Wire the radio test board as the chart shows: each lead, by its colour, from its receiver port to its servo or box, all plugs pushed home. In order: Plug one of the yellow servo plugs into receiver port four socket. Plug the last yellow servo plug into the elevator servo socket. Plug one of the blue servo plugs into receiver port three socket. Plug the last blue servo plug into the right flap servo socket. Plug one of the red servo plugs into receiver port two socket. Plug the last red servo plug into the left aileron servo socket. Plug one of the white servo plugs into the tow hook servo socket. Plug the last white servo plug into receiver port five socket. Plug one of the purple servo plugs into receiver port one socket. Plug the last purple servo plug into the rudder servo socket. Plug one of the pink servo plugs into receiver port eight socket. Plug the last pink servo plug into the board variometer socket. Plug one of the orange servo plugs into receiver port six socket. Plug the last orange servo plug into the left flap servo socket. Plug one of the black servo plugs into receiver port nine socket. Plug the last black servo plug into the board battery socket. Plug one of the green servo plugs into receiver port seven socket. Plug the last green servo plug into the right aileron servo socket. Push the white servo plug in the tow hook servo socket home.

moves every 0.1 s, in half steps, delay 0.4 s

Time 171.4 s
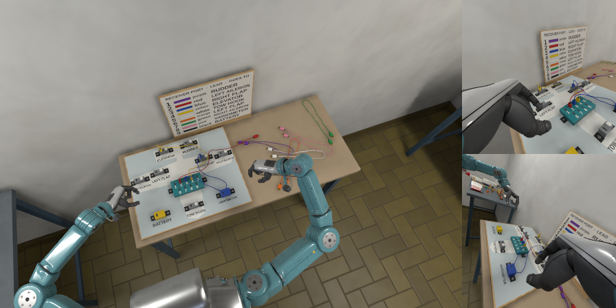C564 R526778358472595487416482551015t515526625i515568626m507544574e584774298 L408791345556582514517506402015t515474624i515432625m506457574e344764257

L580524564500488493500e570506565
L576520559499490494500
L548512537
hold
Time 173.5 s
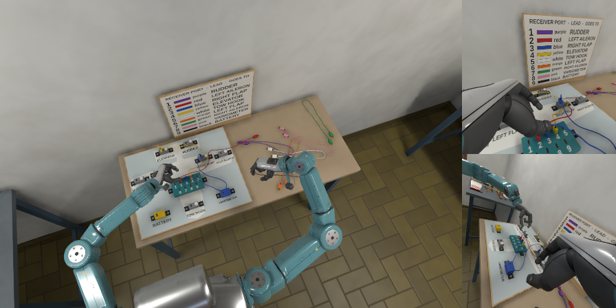C564 R532778362472595487416482551015t515526625i515568626m506544574e590774303 L444799373561577520531500405015t515474624i515432625m506457574e373767286

B521443500
B522439500
B522437500
B522437500
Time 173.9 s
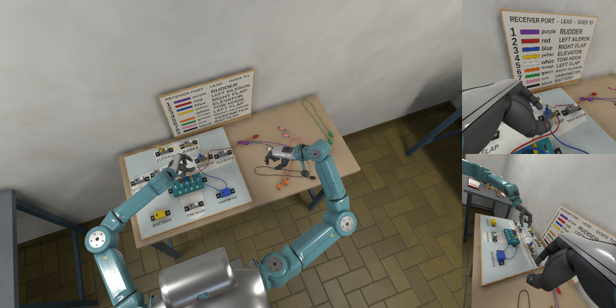C564 R549778376472595487416482551015t515526625i515568626m506544574e607774317 L462799387561577520531500405015t515474624i515432625m506457574e391767299

B522438500
B522439500
B521441500
B520446500
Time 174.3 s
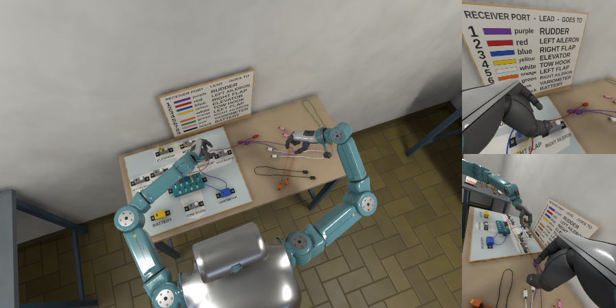C564 R572778394472595487416482551015t515526625i515568626m506544574e631774335 L485799405561577520531500405015t515474624i515432625m506457574e414767318

L498500499 B518451500
B515457500
B512464500
B510472500
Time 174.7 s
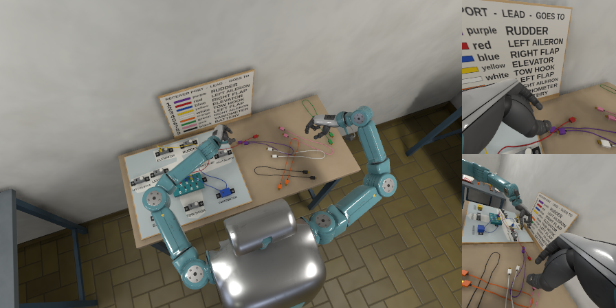C564 R594778412472595487416482551015t515526625i515568626m506544574e652774352 L507799423561577520531500405015t515474624i515432625m506457574e436767335

B507481500
B504489500
hold
hold
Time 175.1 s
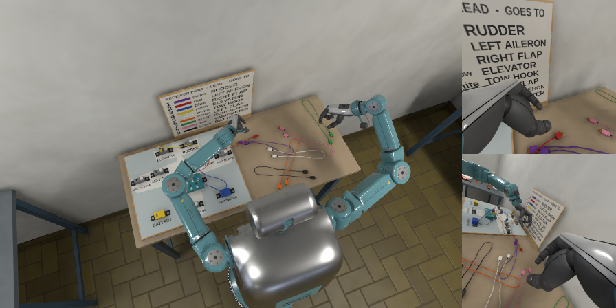C564 R608778423472595487416482551015t515526625i515568626m507544574e666774363 L521799434561577520531500405015t515474624i515432625m506457574e449767346

hold
hold
hold
hold
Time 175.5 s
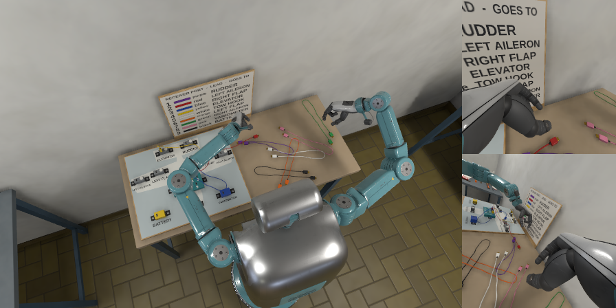C564 R610778424472595487416482551015t515526625i515568626m506544574e668774365 L523799435561577520531500405015t515474624i515432625m506457574e452767348

hold
L497544498500496500500
L493590496500494500500
L492608497500492500500
L492600497501490498500e499556497
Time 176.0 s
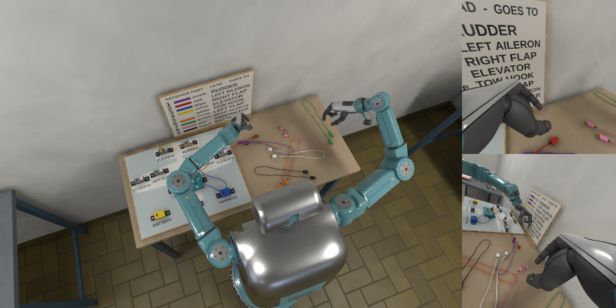C564 R610778424472595487416482551015t515526625i515568626m506544574e668774365 L523799435561577520531500405015t515474624i515432625m506457574e452767348

L496588495500492500500e504548498
L498568496500494500500e504540498
L498538499
L500512500
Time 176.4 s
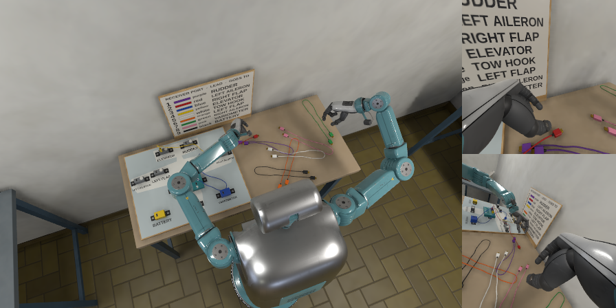C564 R610778424472595487416482551015t515526625i515568626m506544574e668774365 L521817435560577523536500407015t515474624i515432625m506457574e451779347

hold
hold
hold
L518504509
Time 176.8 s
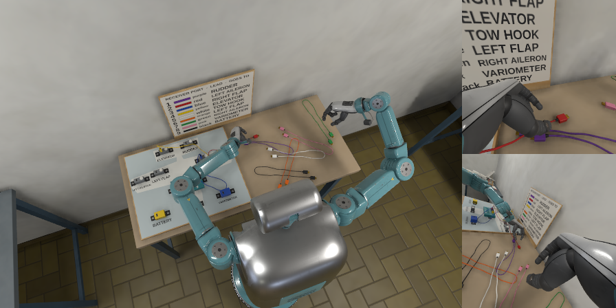C564 R610778424472595487416482551015t515526625i515568626m507544574e668774365 L521829435559577525539500408015t515474624i515432625m506457574e451784347

L536508518
L541514518
L533518516500498500500
L522522509
L515522507
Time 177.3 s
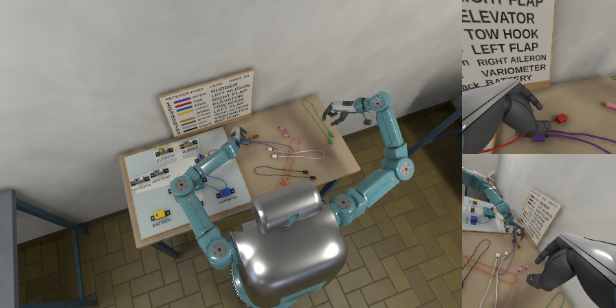C564 R610778424472595487416482551015t515526625i515568626m506544574e668774365 L523829436559577525539500408015t515474624i515432625m506457574e455785349

L510520504
L506518501
L502512501
L502510501t499499500e502498501
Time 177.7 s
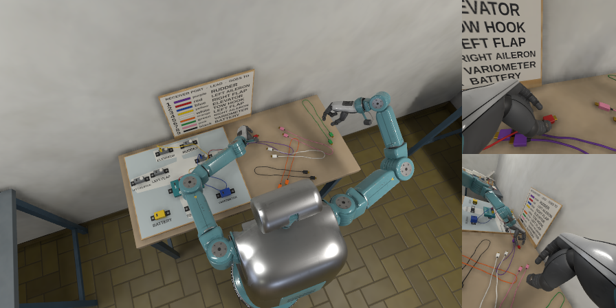C564 R610778424472595487416482551015t515526625i515568626m506544574e668774365 L530833438559577525540500408015t515474624i515432625m506457574e461788351

Lt499494499i500505499m500500499
Lt499489497i501509498m500500497
Lt500486496i502512497
Lt499491498i501508498m500500497
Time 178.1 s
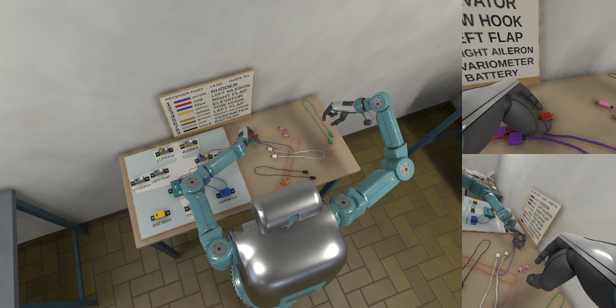C564 R610778424472595487416482551015t515526625i515568626m507544574e668774365 L530835439559576526540500408015t516474624i515432625m506457574e462789352

Lt499500501i500499501m500500497
Lt498505501i499496501m500500497
Lt498501500i499500500m500500497
Lt499495499i500505499m500500497
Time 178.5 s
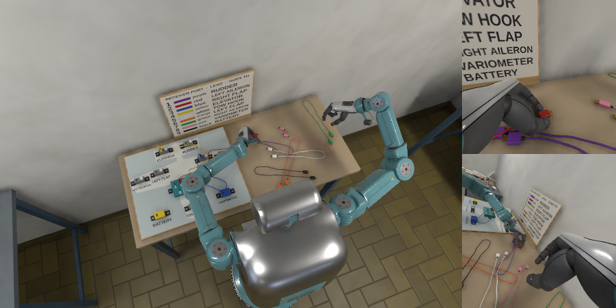C564 R610778424472595487416482551015t515526625i515568626m506544574e668774365 L531836439559576525539500408004t517467623i516438624m506457572e462789352

Lt499493498i501507498m500500497
Lt499491498i501508498m500500497
Li501508498
Lm500499498
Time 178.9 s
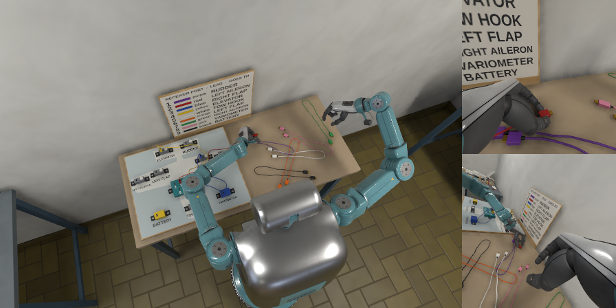C564 R610778424472595487416482551015t515526625i515568626m506544574e668774365 L531836439559576526539500408005t517467623i516438624m507456568e462789352

Lt499492498i501508498
Li501509498m500499498
hold
hold
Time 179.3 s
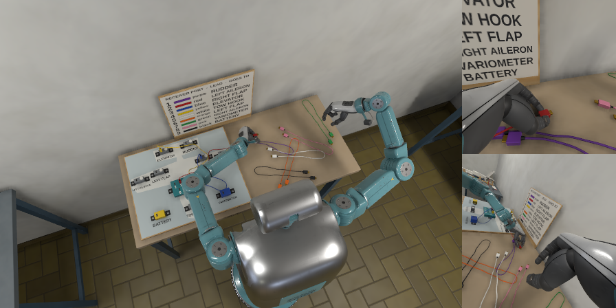C564 R610778424472595487416482551015t515526625i515568626m506544574e668774365 L531836439559576526540500408003t517466623i516439624m507456564e462789352

L498486499t499490497i501509497
L495462497499500502500
L486432496496502510500t500492498i501508498
L475420494493502519500t500496499i500504499e489426503
L465424492489502526500i500503499m500500501e493418503
L457438490487502532500t501497499m500500502
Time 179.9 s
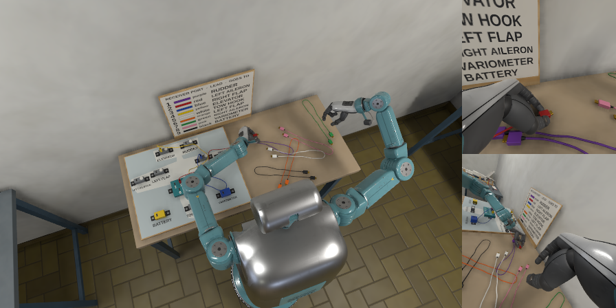C564 R610778424472595487416482551015t515526625i515568626m506544574e668774365 L531834439559577525540500408003t516465623i516439624m507455562e461787352

L451452488485502535500
L449462487485502535500
L449470487485502535500
L448476489484502537500m500500501
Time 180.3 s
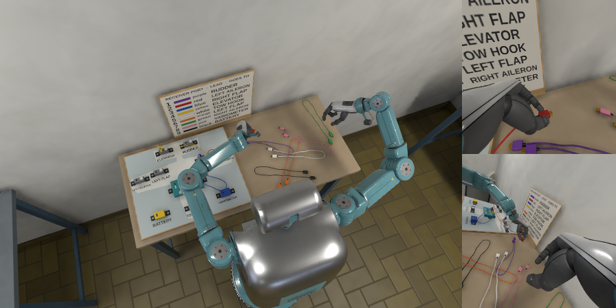C564 R610778424472595487416482551015t515526625i515568626m506544574e668774365 L524818437547586520539501408004t516466623i515438625m507455563e459772352

L446480488484502537500
L445484487485502535500e511462497
L443488486487502536500
L443488486487502536500
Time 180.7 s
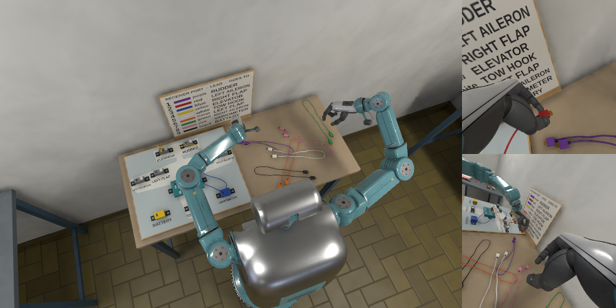C564 R610778424472595487416482551015t515526625i515568626m506544574e668774365 L512811434523597510537501407004t516466623i516439624m507455564e461762352

L442492487485502535500
L440492486485502535500
L439492485485502535500
L437494484485502535500
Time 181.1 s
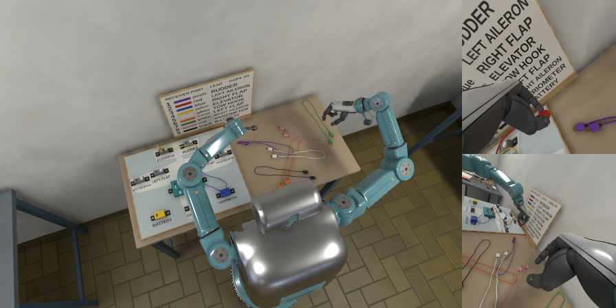C564 R610778424472595487416482551015t515526625i515568626m507544574e668774365 L499808431496600500535501406004t516466623i516439624m507456565e462755351

L432494484487502536500
L431492483487502536500e499484494
L429490482485502535500e497484493
L425488481485502535500e494484491
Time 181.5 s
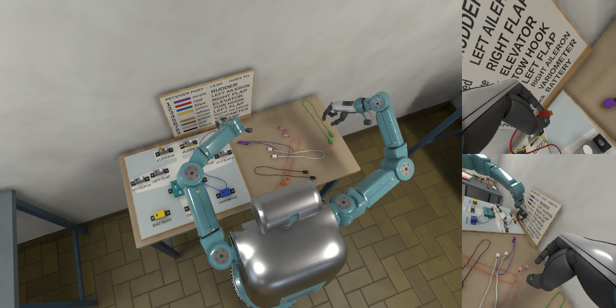C564 R610778424472595487416482551015t515526625i515568626m506544574e668774365 L485806428470595489533500406004t516466623i516439624m507456565e463753351

L417484479485502535500
L417476479487502532500
L446484485492500521500
L480494495
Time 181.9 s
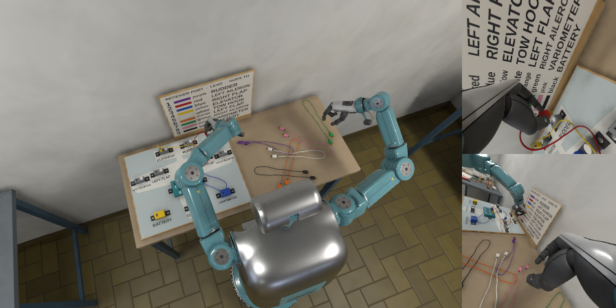C564 R610778424472595487416482551015t515526625i515568626m506544574e668774365 L468804424446582481532499405004t516466623i516439624m507456565e462750349

hold
hold
hold
hold
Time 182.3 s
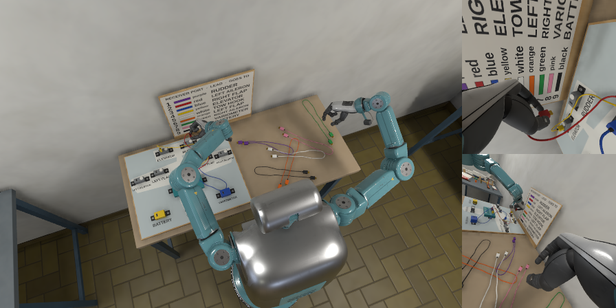C564 R610778424472595487416482551015t515526625i515568626m506544574e668774365 L454800420431568476532498405004t516466623i516439624m507456565e459748347

B500501500
B498505500
B493514500
B488524500
B484534500
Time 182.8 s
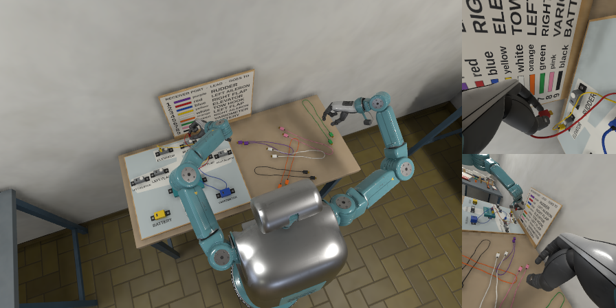C564 R610778424472595487416482551015t515526625i515568626m506544574e668774365 L454800420431568476532498405004t516466623i516439624m507456565e459748347

B481542501
B478548501
B476553500
B474557500
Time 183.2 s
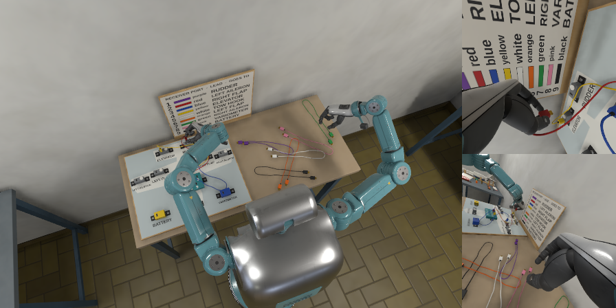C564 R603778417472595487416482551015t515526625i515568626m506544574e661774358 L446799413431568476532498405004t516466623i516439624m507456565e451748340

B473559500
B473559501
B474557501
B475554500
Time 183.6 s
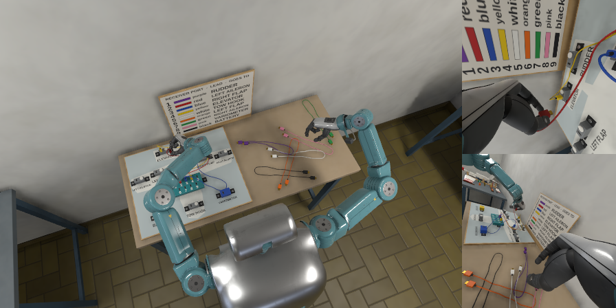C564 R584778399472595487416482550015t515526625i515568626m506544574e642774340 L427800395431568476532498405004t516466623i516439624m507456565e433748322

B477549500
B480542500
B484534500
B488526500
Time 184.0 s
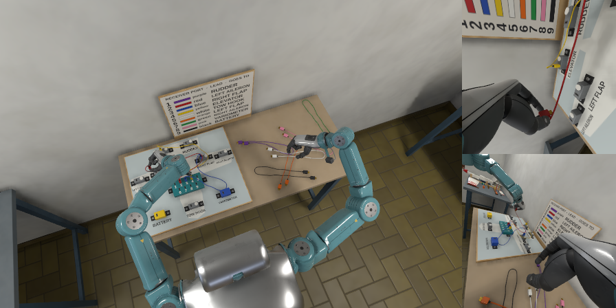C564 R563778380472595487415482550015t515526625i515568626m506544574e621774321 L407800375431568476532498405004t517466623i515438625m507456565e412748302

B493517500
B497507500
hold
hold
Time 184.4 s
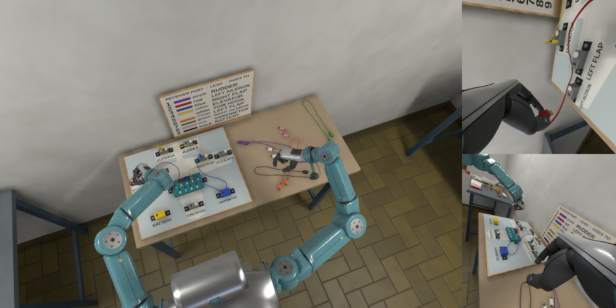C564 R551778368472595487415482550015t515526625i515568626m506544574e611774310 L395800364431568476532498405004t517466623i515438625m507456565e401748292

hold
hold
hold
hold
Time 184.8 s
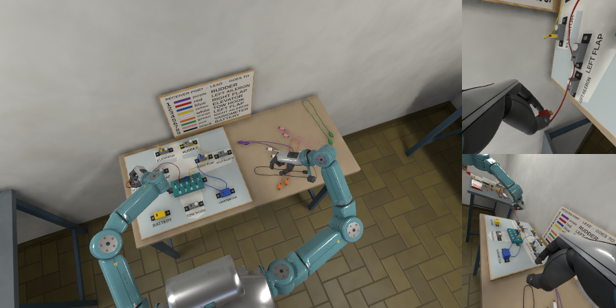C564 R549778367472595487415482550015t515526625i515568626m506544574e607774307 L393800362431568476532498405004t517466623i515438625m507456565e398748289

L492528524
L483556546
L479566553t499496499e523568531
L482556548t499495499i501505499m500500499e523564524
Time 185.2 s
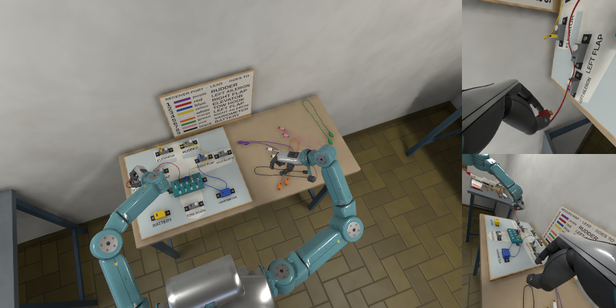C564 R549778366472595487415482550015t515526625i515568626m507544574e607774307 L393800362431568476532498405004t517466623i515438625m507456565e398748289

L486548534t499493498i501507498
L491542522t500492498i501508498
L494536513t501494498i501507498m500499499
L497528508t501497499i501503499
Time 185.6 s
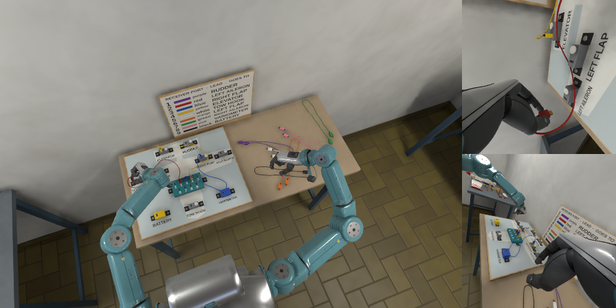C564 R549778366472595487415482550015t515526625i515568626m506544574e607774307 L389812372431568475532498405004t516466623i516438625m507456565e403760295

L500516504
Li500503499m500501501
hold
hold
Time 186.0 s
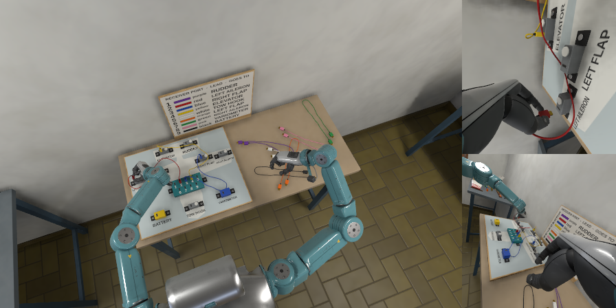C564 R549778366472595487415482550015t515526625i515568626m506544574e607774307 L388819375431568475532498405004t516466623i516439625m507455563e406767297

hold
L500508500504504505500
L502516501506506506500
L503516499504504505500
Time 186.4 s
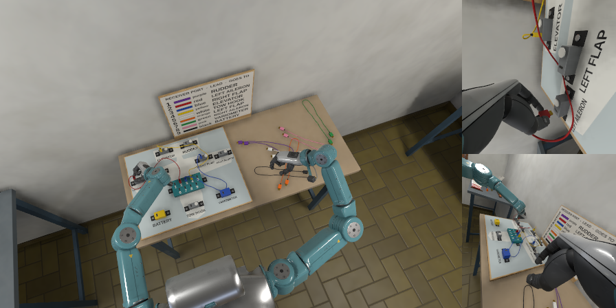C564 R549778366472595487415482550015t515526625i515568626m506544574e607774307 L388820375431568476532498405004t516466623i515438625m507456564e406767297

L502510501
L499506502494498499500
L499504502490496496500
L500504500504496500500
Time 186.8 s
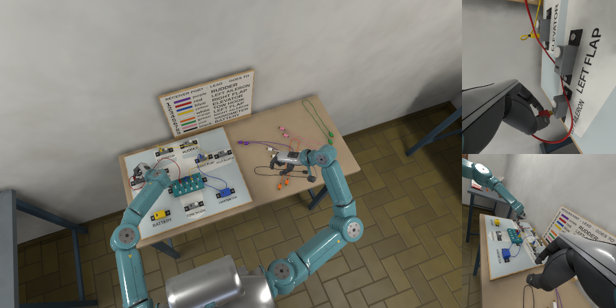C564 R549778366472595487415482550015t515526625i515568626m507544574e607774307 L388822376428567479529502404004t516466623i515438625m507456564e405768297

L501506498517494506500
L499504497515494507500t501496499i500505499
L500504500503496502500t502494499i501506499e500512500
L500506500495500497500t502493498i501507498m500499499
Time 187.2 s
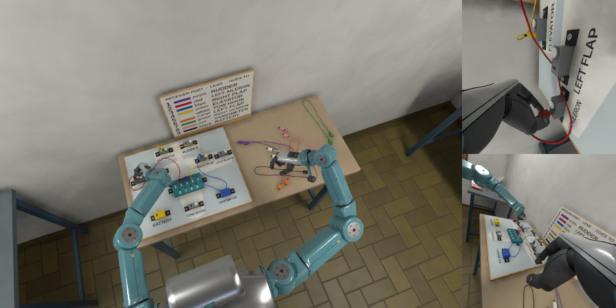C564 R549778366472595487415482550015t515526625i515568626m506544574e607774307 L388823376429567476531499405004t516466623i515438625m507456564e407769297

L498506499489502495500t502492498i501508498
Lt502491498i501510497
L498504499497500498500t502490497
Li502511496
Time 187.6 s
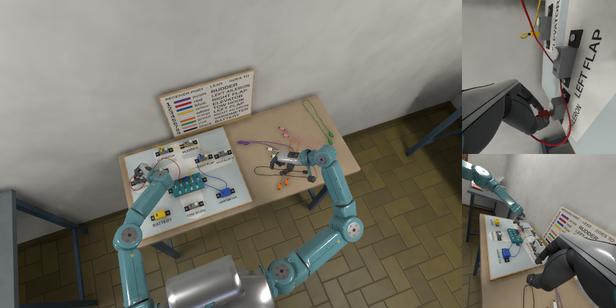C564 R549778366472595487415482550015t515526625i515568626m506544574e607774307 L388823376428566479534506406003t516465623i515438625m507456564e407771297

hold
hold
L497506501494496499500t502487495i502515495
L498508499492492497500t503485495
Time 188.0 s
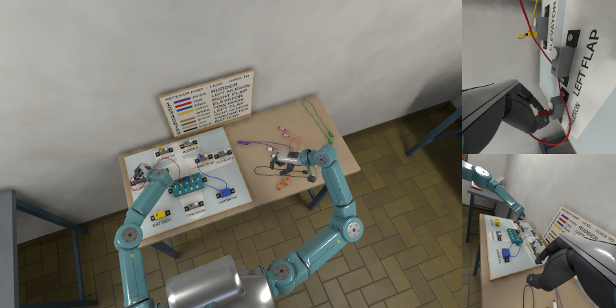C564 R549778366472595487415482550015t515526625i515568626m507544574e607774307 L388823376429567476533502406003t516464623i515438625m507455563e407771297

L501510498504486500500
L499510497516486505500i503516495m500500499
L499512497515496507500
L500512496508508505500
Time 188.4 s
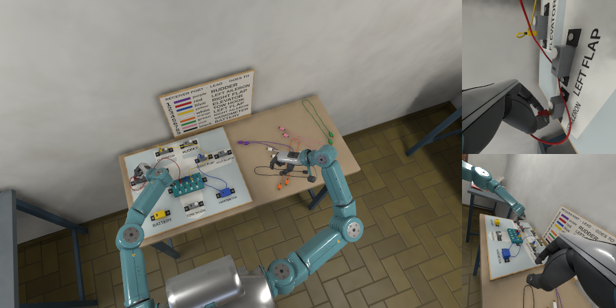C564 R549778366472595487415482550015t515526625i515568626m507544574e607774307 L388824376430566473536499407002t516464623i515439624m507455563e410772298

L499512494497516498500
L496514495484516492500
L495514497484506492500
L495514497493496496500
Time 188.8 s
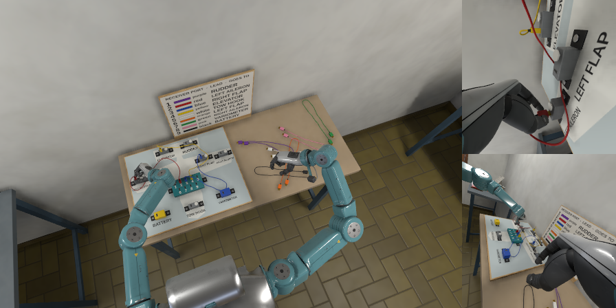C564 R549778366472595487415482550015t515526625i515568626m506544574e607774307 L388824376428566477538510408002t515464623i516438625m507455562e409773298

L497514498506486501500
L497512498513480506500
L498512496506488501500
L498512496497502498500
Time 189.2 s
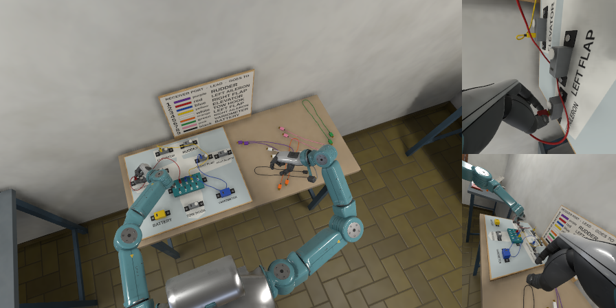C564 R549778366472595487415482550015t515526625i515568626m506544574e607774307 L388824376429567476533502406002t515463623i516438625m507455562e407772297

L498508496490512496500t506487495
L498506496490516496500
L497504498495514497500
L498504499497512498500
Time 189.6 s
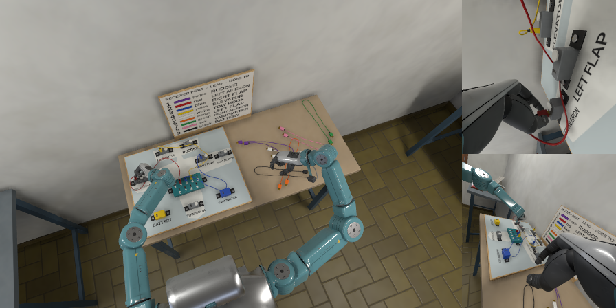C564 R549778366472595487415482550015t515526625i515568626m507544574e607774307 L388824376430567475539507408002t515463623i516438625m507455562e410773298

L498504499497506498500
hold
hold
L494506499495488492500t503485495
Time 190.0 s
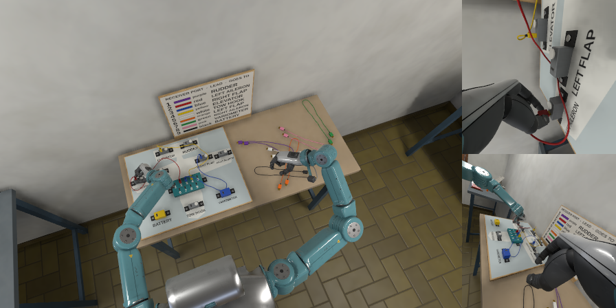C564 R549778366472595487415482550015t515526625i515568626m506544574e607774307 L388824376428566480530503405002t517464623i516439625m507455562e405771297

L489508498496476488500i502517494
L494512499506474494500
L499512497518480504500e519508507
L499514497517494506500
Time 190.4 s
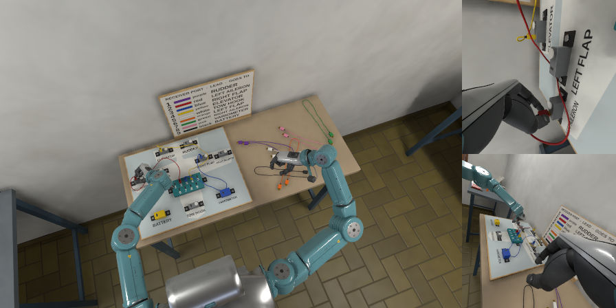C564 R549778366472595487415482550015t515526625i515568626m506544574e607774307 L388824375430568477532500405002t517464623i516439625m507455562e406771297

L499514494510510504500
L497514493495520497500t506484494
L496516495482522491500
L495516497481510493500
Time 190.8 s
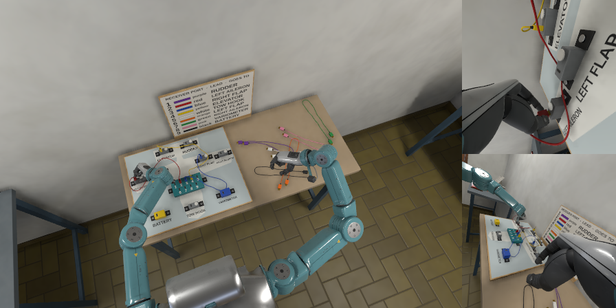C564 R549778366472595487415482550015t515526625i515568626m506544574e607774307 L388824375433570475543509410002t515465623i516439625m507455562e410773298

L495516497489496495500
L497516498500488500500
L498516496508484503500
L497516498512484503500
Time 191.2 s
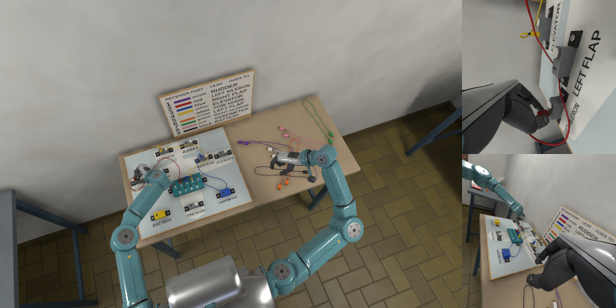C564 R549778366472595487415482550015t515526625i515568626m506544574e607774307 L388824375432570478532502405002t517464623i515439625m507455562e405770296

L497516498511486505500
L498516496502494501500
L497514498492504495500
L497512498489514495500
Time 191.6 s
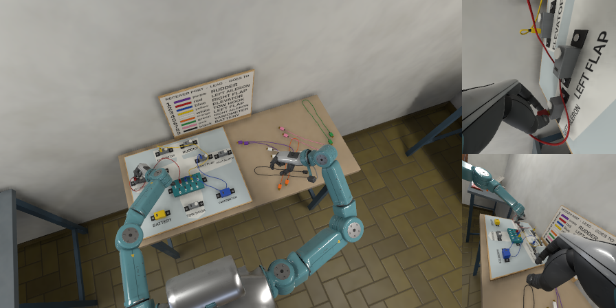C564 R549778366472595487415482550015t515526625i515568626m506544574e607774307 L388824375433570475541507409002t516464623i516439625m507455562e408772298

L498508496490520496500
L498506496493520496500
L497506498495514497500
L498506499497506498500
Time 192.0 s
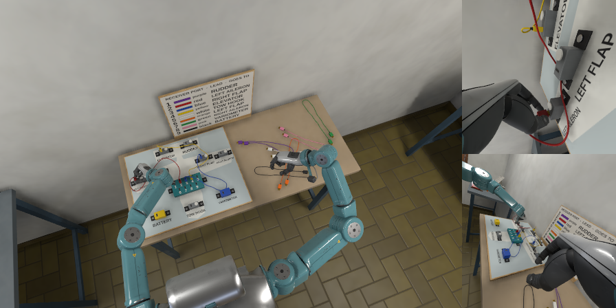C564 R549778366472595487415482550015t515526625i515568626m506544574e607774307 L388824375433570476539505408002t516464623i516439625m507455562e408772297

L498506499
hold
hold
L497502501502500485500t501492498i501508498
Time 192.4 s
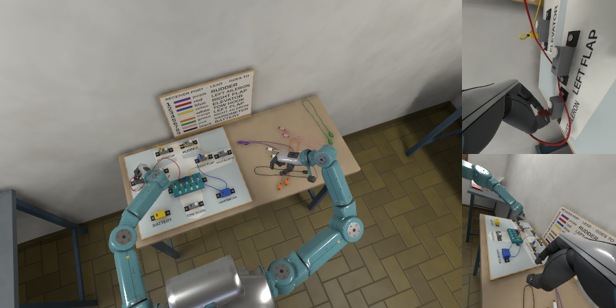C564 R549778366472595487415482550015t515526625i515568626m506544574e607774307 L388824375432570480529502404002t518464623i516439625m507455562e403770296

L496498500508500472500t499500500i500501500e466484483
L494498499511498467500t500501500i500499500
L494498499512498465500t500501500i500498500
L494498499511498464500t501502500i500498500
L494498499510498466500i500498500
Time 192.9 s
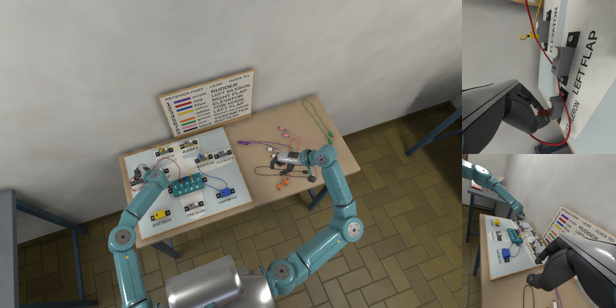C564 R549778366472595487415482550015t515526625i515568626m507544574e607774307 L388824375437575481529501404003t518465623i515439625m507455562e399768294

L494492499511498467500t501502500
L491486499511498467500t499503500m500501502
L489482498511498467500t498504500m500501507
L490484496511500467500i500499500m499501508
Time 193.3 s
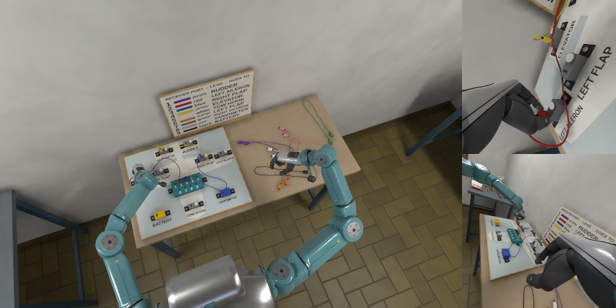C564 R549778366472595487415482550015t515526625i515568626m506544574e607774307 L387824375458590487531501405006t518467624i515436625m507455562e390768289

L490484496511500467500m499501508e468500473
L492486497510498469500t499502500i500499500e474498477
L496490500507498481500m500501503e485500486
L497498501503500492500t499501501m500500502
